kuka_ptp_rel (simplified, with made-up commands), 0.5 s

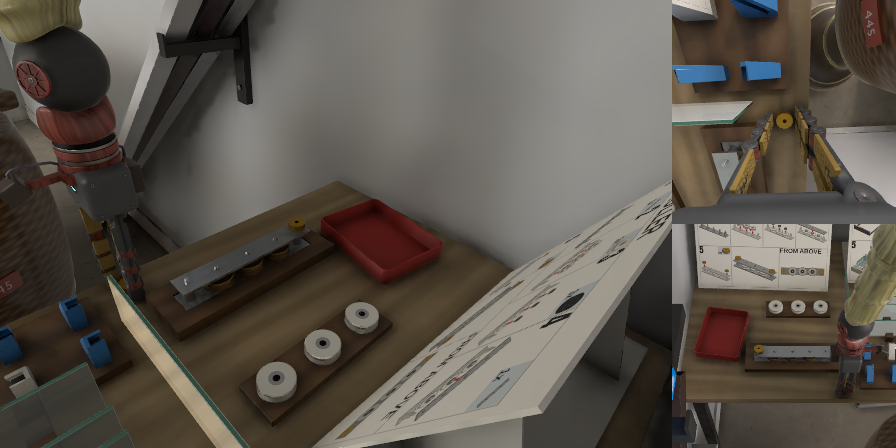R joints -13 5 48 117 1 11 -57, 363 81 23, -1 0 -100, -94 35 1, 36. Torso joints 262. Camera 790 -201 418, -32 76 -56, 91 42 5

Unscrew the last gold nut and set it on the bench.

PTP_REL {A1 -0.04, A2 -4.15, A3 -2.84, A4 2.64, A5 -0.19, A6 4.31, A7 0.24}
GRIP(36.0)
